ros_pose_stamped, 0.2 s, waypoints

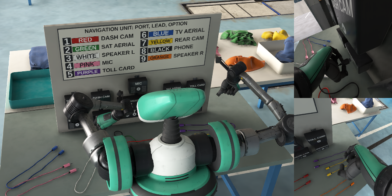R 459 -388 263, 11 40 -91, 62 -74 -26, 12, tips 17 28 106, 18 66 107, 6 43 75, -10 40 66, -21 39 60. L 590 174 60, 37 1 -93, -4 -100 -3, 6, tips 18 -32 106, 18 -61 108, 6 -45 63, -10 -44 55, -22 -43 50. Base. Camera -889 367 1272, 79 -23 -57, -25 -97 3
right_pose: {position: {x: 0.4588, y: -0.3876, z: 0.2634}, orientation: {x: -0.925, y: -0.314, z: -0.118, w: 0.178}}
right_gripper: {position: 0.0116}
right_thumb: {thumb_x: 0.0171, thumb_y: 0.0282, thumb_z: 0.1062}
right_index: {index_x: 0.0175, index_y: 0.0661, index_z: 0.1074}
right_middle: {middle_x: 0.0064, middle_y: 0.0435, middle_z: 0.0745}
right_ring: {ring_x: -0.0096, ring_y: 0.0400, ring_z: 0.0657}
right_little: {little_x: -0.0214, little_y: 0.0390, little_z: 0.0601}
left_pose: {position: {x: 0.5898, y: 0.1741, z: 0.0596}, orientation: {x: -0.982, y: 0.021, z: -0.186, w: 0.011}}
left_gripper: {position: 0.0060}
left_thumb: {thumb_x: 0.0181, thumb_y: -0.0321, thumb_z: 0.1065}
left_index: {index_x: 0.0179, index_y: -0.0607, index_z: 0.1081}
left_middle: {middle_x: 0.0062, middle_y: -0.0455, middle_z: 0.0625}
left_ring: {ring_x: -0.0105, ring_y: -0.0438, ring_z: 0.0554}
left_little: {little_x: -0.0221, little_y: -0.0425, little_z: 0.0503}
base: {forward: 0.0000, left: 0.0000, turn_left: 0.000}

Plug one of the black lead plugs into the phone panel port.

right_pose: {position: {x: 0.4587, y: -0.3874, z: 0.2636}, orientation: {x: -0.925, y: -0.314, z: -0.118, w: 0.178}}
right_gripper: {position: 0.0121}
right_thumb: {thumb_x: 0.0171, thumb_y: 0.0273, thumb_z: 0.1064}
right_index: {index_x: 0.0173, index_y: 0.0662, index_z: 0.1069}
right_middle: {middle_x: 0.0062, middle_y: 0.0433, middle_z: 0.0750}
right_ring: {ring_x: -0.0097, ring_y: 0.0407, ring_z: 0.0652}
right_little: {little_x: -0.0213, little_y: 0.0390, little_z: 0.0602}
left_pose: {position: {x: 0.5929, y: 0.1741, z: 0.0595}, orientation: {x: -0.983, y: 0.026, z: -0.183, w: 0.009}}
left_gripper: {position: 0.0000}
left_thumb: {thumb_x: 0.0181, thumb_y: -0.0412, thumb_z: 0.1015}
left_index: {index_x: 0.0200, index_y: -0.0505, index_z: 0.1024}
left_middle: {middle_x: 0.0062, middle_y: -0.0454, middle_z: 0.0617}
left_ring: {ring_x: -0.0099, ring_y: -0.0437, ring_z: 0.0551}
left_little: {little_x: -0.0215, little_y: -0.0420, little_z: 0.0504}
